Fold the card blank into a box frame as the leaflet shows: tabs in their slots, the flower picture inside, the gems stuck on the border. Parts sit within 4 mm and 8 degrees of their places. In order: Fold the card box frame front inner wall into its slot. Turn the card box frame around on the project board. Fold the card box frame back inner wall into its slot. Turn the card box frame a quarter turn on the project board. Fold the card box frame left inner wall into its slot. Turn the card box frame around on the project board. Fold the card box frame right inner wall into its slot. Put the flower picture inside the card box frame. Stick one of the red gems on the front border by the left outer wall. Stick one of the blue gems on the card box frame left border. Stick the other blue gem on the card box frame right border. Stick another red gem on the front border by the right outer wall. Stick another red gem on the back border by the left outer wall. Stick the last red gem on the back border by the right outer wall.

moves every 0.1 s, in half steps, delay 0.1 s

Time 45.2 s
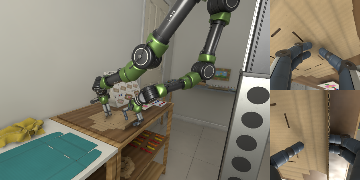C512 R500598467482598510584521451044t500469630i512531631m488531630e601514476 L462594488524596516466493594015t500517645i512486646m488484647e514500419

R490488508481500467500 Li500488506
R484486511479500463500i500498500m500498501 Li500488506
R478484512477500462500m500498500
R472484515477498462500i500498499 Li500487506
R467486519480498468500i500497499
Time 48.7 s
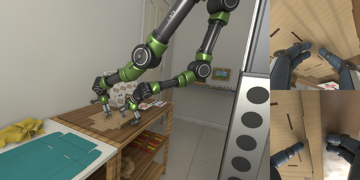C512 R498599469492600505586509450043t500469630i512530631m488529631e595513476 L462594488525596516466493594016t500517645i512484646m488484647e514500419

R480504513504500505500i500499500
R485500509511500516500
R491496506519500531500i500498500
R495494504523500538500i500498500
R496492502524500541500i500498500
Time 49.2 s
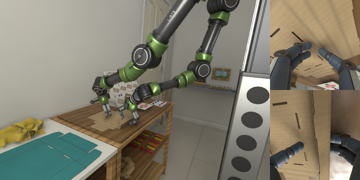C512 R495599471482598511584521451045t500469630i512531630m488531630e594513476 L462594488525596516466493594015t500517645i512485645m488484647e514500419

R496490502524500541500
R494488501521498537500t500499500i500499501m500500501
R492486505516498531500
R490484505511498524500t500497500i500500501m500501501
R486482508510500518500
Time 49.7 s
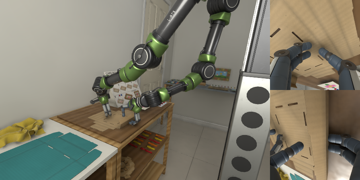C512 R494596471459588524576547456047t500469630i512533632m488533631e601514476 L462594488525596516466493594015t500517645i512485645m488484647e514500419

R483480508508500514500t500497501i500499501m500500501
R479478511
R475480513
R470484517t500500501i500493500m500494500
R470488517i500490499m500491499
